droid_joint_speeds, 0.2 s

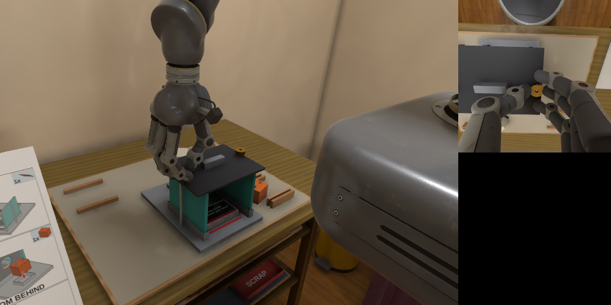R joints 11 41 23 119 -42 31 -62, 515 75 178, 0 0 -100, -4 100 0, 18, tips 0 -18 175, 30 8 174, 0 24 178, -30 9 174. Torso joints 976. Base. Camera 19 363 504, 69 -57 -45, -61 -79 7

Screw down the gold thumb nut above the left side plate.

[-0.37, -0.08, -0.43, 0.00, 0.64, -0.15, 1.68, 0.98, 0.000, -0.038, 0.019, 0.000, 0.021, 0.007, 0.000, 0.019, 0.010, 0.000, 0.022, 0.007, 0.000, 0.000, 0.000, 0.00]
